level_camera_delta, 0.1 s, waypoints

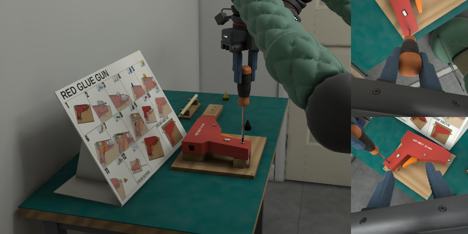R 218 305 1307, -61 71 -36, -46 5 88, 50. L 159 341 1152, -1 100 1, 90 1 44, 28. Base. Camera 594, -1 36 93, 100 3 0

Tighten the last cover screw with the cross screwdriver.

R500500500500501499500 L500496499500435500488 B500500500
